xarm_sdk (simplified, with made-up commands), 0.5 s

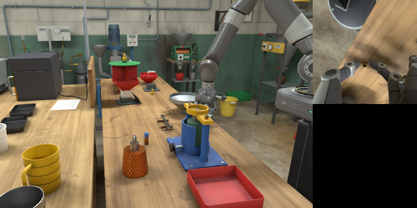R 317 -350 23, 0 0 -100, 93 37 0, 28, tips 0 -27 175, 30 121 160, 0 24 178, -30 121 160. Camera 982 648 486, -35 -89 -30, -93 37 0
arm.set_servo_cartesian([316.5, -350.0, 23.4, -179.9, 0.2, 111.6])
arm.set_gripper_position(154)
arm.move_thumb(0.0, -26.6, 175.4)
arm.move_index(30.3, 120.7, 160.4)
arm.move_middle(0.0, 24.3, 177.9)
arm.move_ring(-30.3, 120.8, 160.4)

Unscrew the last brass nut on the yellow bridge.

arm.set_servo_cartesian([317.2, -349.6, 49.9, -180.0, 0.2, 111.6])
arm.set_gripper_position(120)
arm.move_thumb(0.0, -24.5, 175.7)
arm.move_index(30.3, 124.7, 157.3)
arm.move_middle(0.0, 22.4, 177.7)
arm.move_ring(-30.3, 124.7, 157.0)
